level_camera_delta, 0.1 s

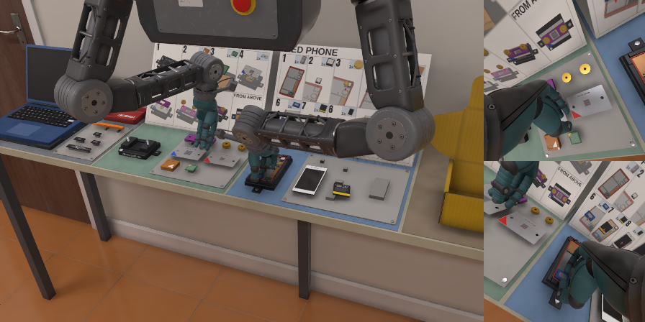R -6 733 1062, -8 99 -10, 39 12 91, 7, tips 17 31 107, 18 61 108, 6 45 62, -10 43 56. L -157 689 1183, -25 77 -59, -6 -62 -79, 15, tips 15 -32 124, 21 -62 126, 4 -62 125, -12 -63 122. Camera 743, -4 54 84, 100 7 0

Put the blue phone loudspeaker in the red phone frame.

R500501500500500500497t500501500i500499500m500500500r500500500 L499500500t500501500i500500499m500500500r500500500
